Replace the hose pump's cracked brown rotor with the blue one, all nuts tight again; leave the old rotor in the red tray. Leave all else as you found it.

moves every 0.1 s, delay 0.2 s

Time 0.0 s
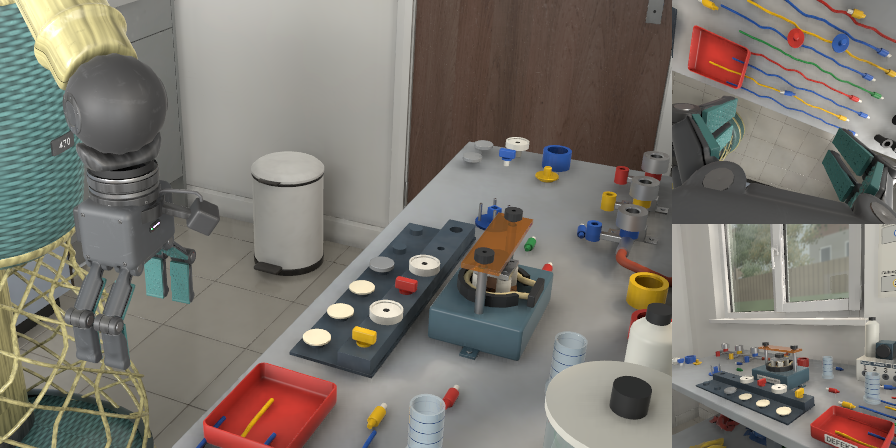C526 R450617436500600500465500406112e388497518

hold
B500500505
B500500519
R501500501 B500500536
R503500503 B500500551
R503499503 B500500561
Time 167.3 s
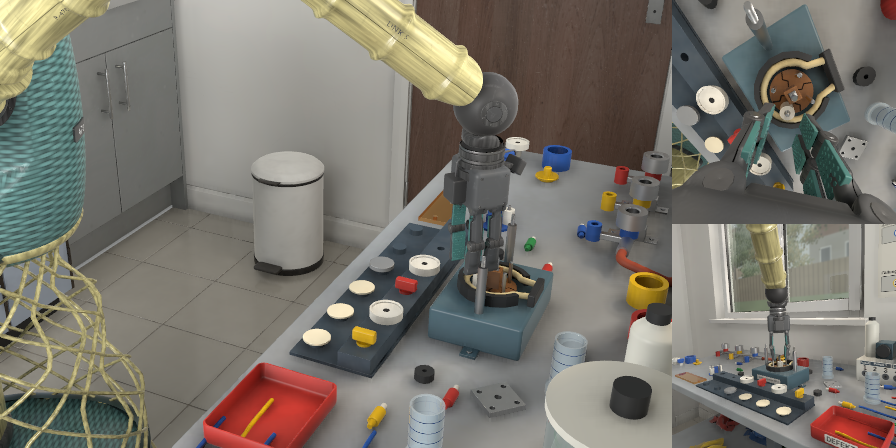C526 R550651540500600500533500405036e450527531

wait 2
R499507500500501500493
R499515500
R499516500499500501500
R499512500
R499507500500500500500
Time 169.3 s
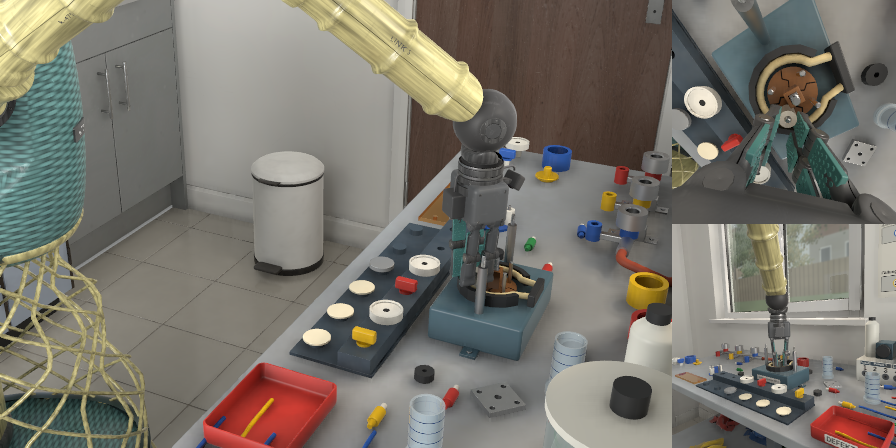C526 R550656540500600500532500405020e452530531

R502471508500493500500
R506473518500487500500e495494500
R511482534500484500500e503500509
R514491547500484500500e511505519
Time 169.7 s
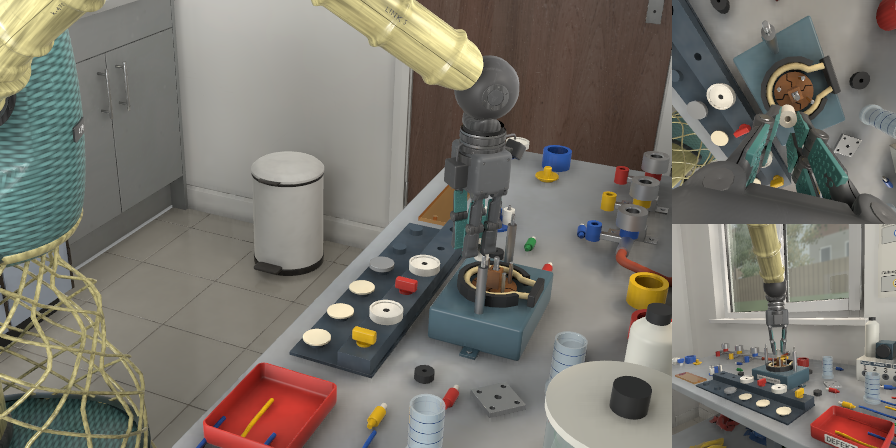C526 R551643543500600500541500409020e448524532

R516499554499483500500e515509524
R516501555500483500500
R516502554501484500500
R516502555501484500500
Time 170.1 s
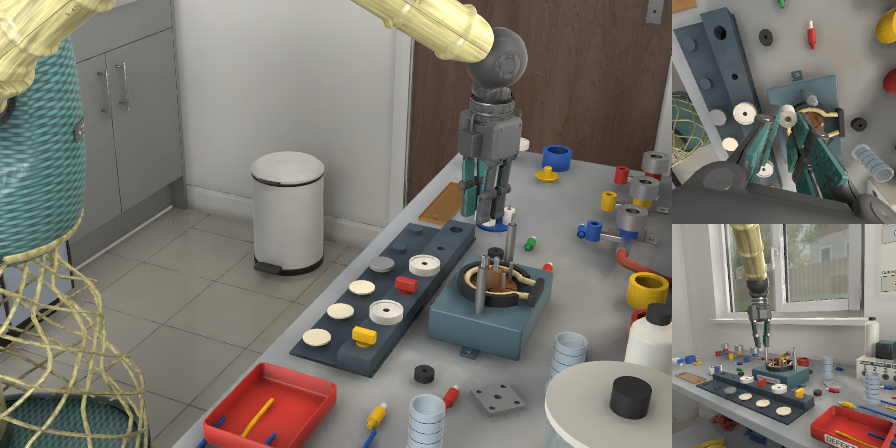C526 R558641565500600499563500422020e454528541

R517502555500483499500
R516502555500483499500
R516501555500484500500
R516503554500484500500
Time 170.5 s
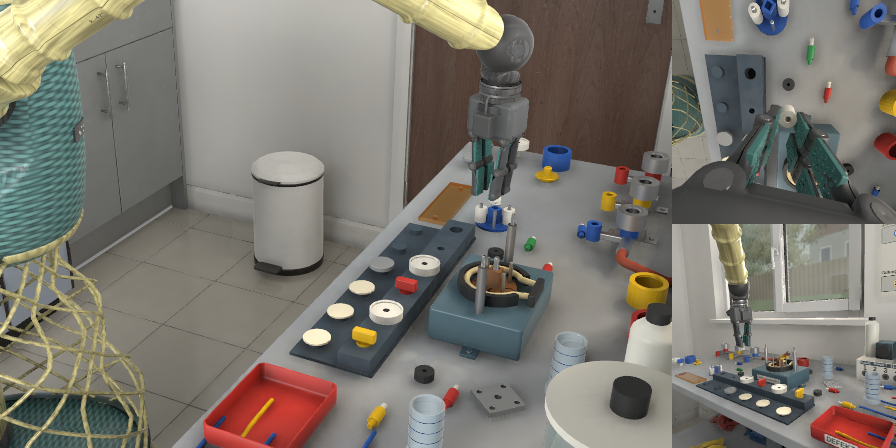C526 R565642589500600500580500440020e461534554

R516510551500484499500
R514519545501484499500
R509530531501483500500
R505537518501484500500e514528505
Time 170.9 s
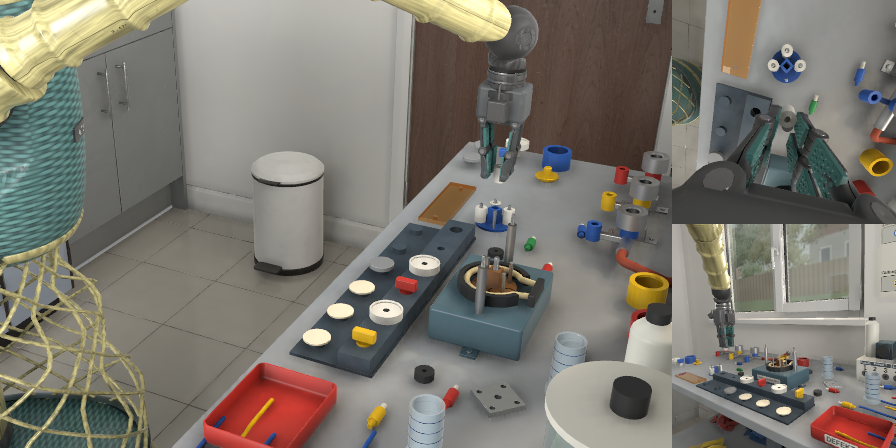C526 R571646610500600499592500461020e468545567

R502533507500487499500e510521498
R501523502500491499500e506514497
R500512500500495499500e503507498
R500506500e501503499
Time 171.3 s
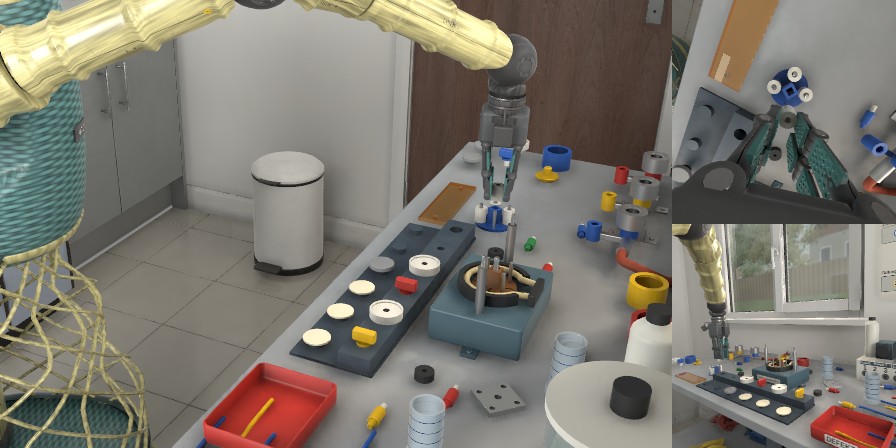C526 R573660615500600500598500480020e473554568

R500502499500500500500
hold
hold
hold
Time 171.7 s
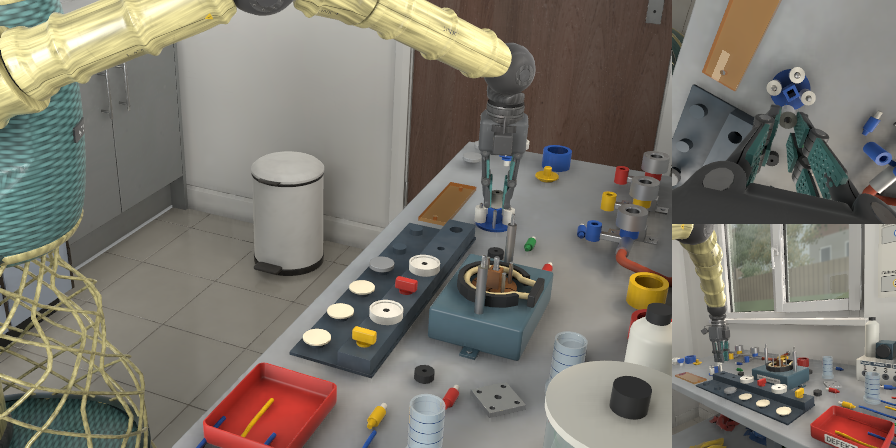C526 R573662615500600500598500482020e473556568

hold
hold
R499499499
hold
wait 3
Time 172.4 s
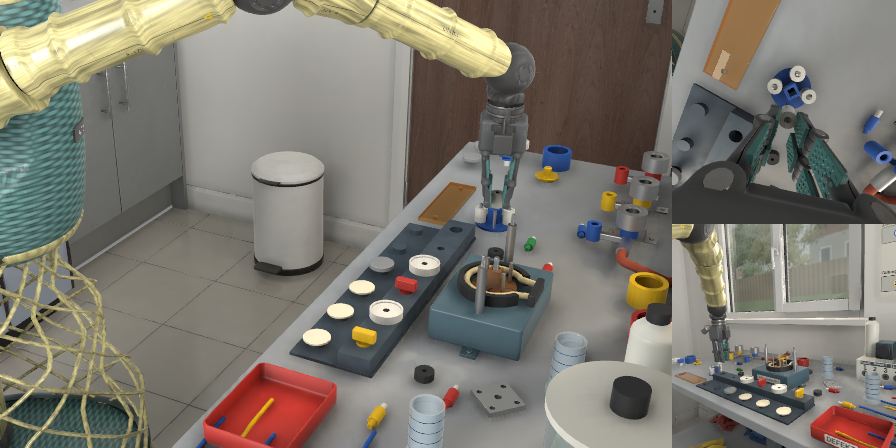C526 R573661615500600500598500482020e473555568

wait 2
R500501501
R500504501
R499505500500501500500
R499505500
R500505500
R500506500
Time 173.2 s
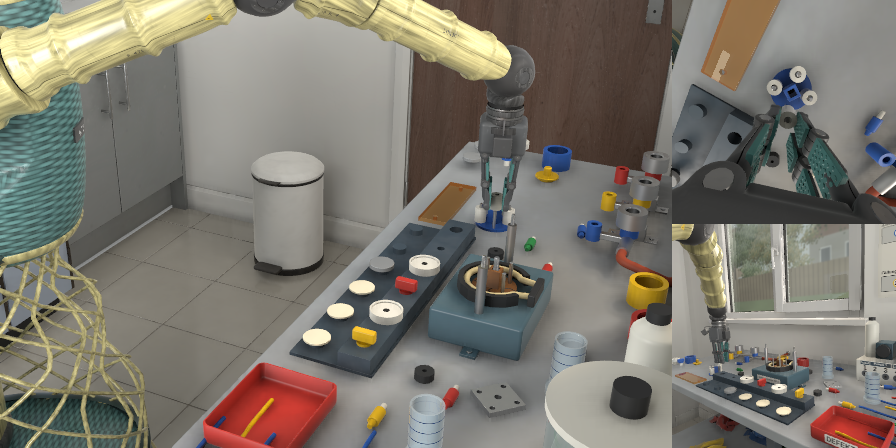C526 R573663615500600500598500481020e474556568

R500506500
R500506500
R500505500
R500506500
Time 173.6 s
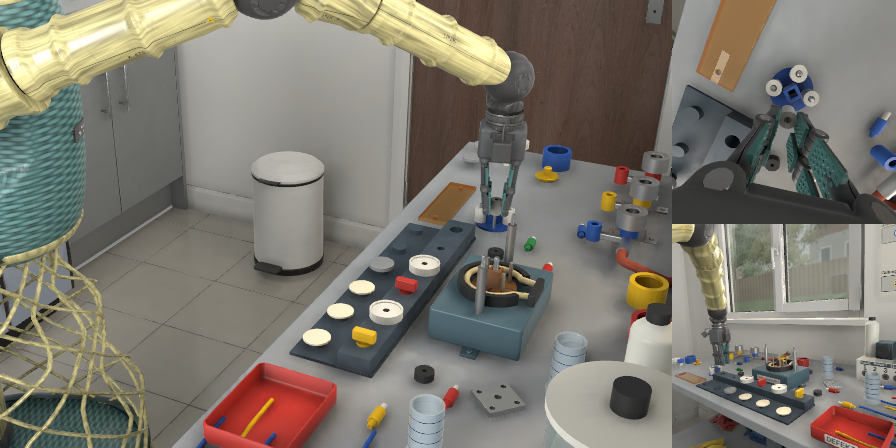C526 R573665615500600500598500481020e474557568

R499506500
R499505501
R500504501
R500505500
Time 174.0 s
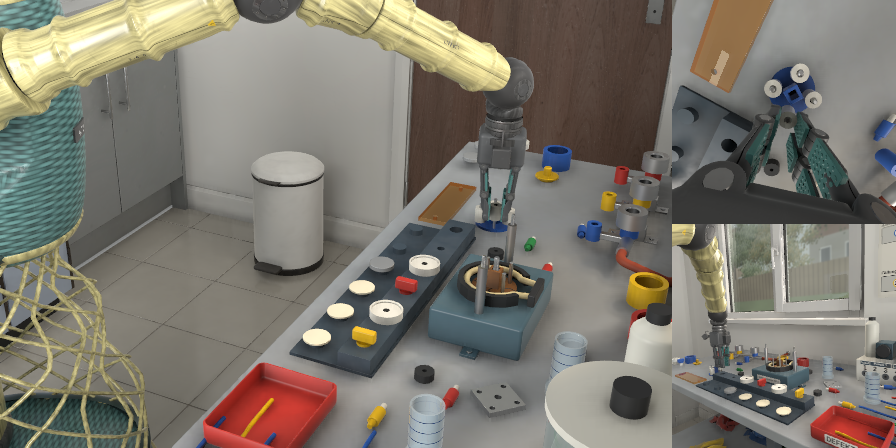C526 R573668615500600500598500481020e475559568

R500506500
R500505500
R500505500
R500505500
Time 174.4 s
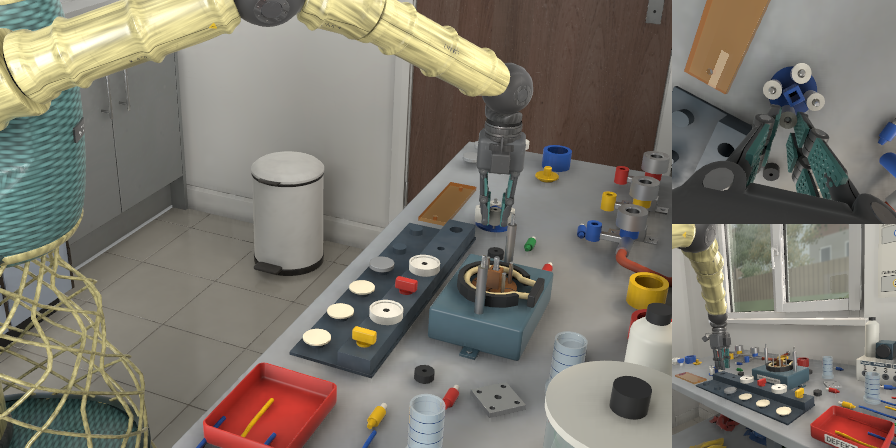C526 R573671615500600500598500481020e475560569

R500506501
R500504501
hold
hold
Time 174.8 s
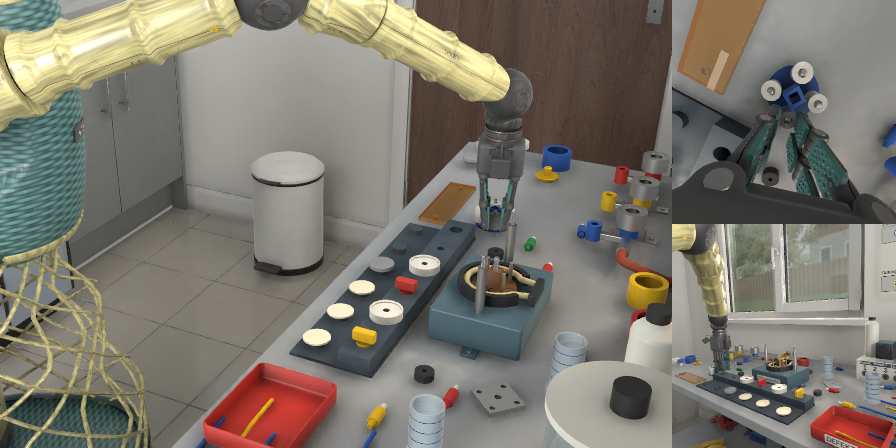C526 R573673615500600500598500481020e476561569

R500500500
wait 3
R500500500500500500510
hold
hold
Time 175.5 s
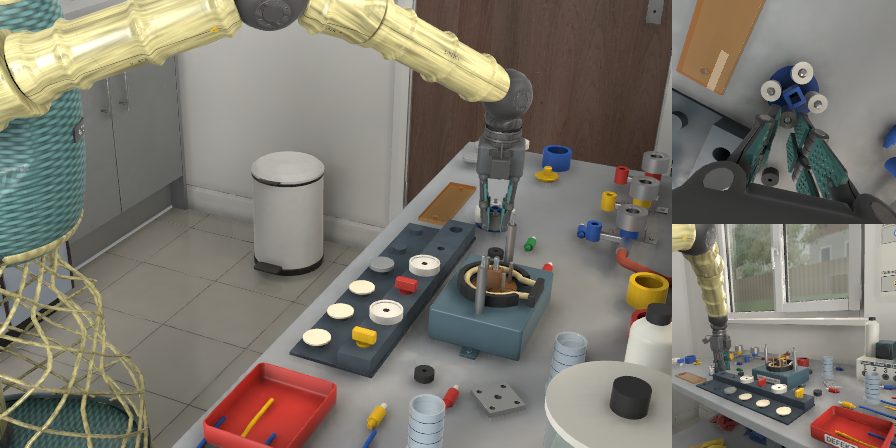C526 R573673615500600500598500481026e476561569

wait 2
R500498501
R499495501
R499490501
R499485500500501500500
